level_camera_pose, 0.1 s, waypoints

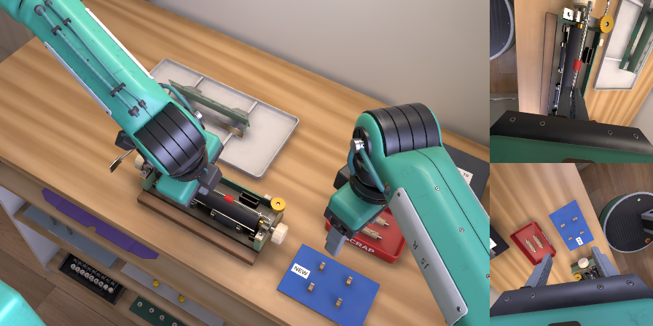R 183 621 337, 0 100 0, -75 0 -67, 70. L -34 701 460, 17 94 29, 47 -34 82, 5. Base. Camera 812, 4 81 59, 100 -5 0
R546655334500600500425500433070 L491675365517594529547466582005 B500500500

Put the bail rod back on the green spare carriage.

R546655334499600500426499433070 L492680365515594530548466581000 B499500500
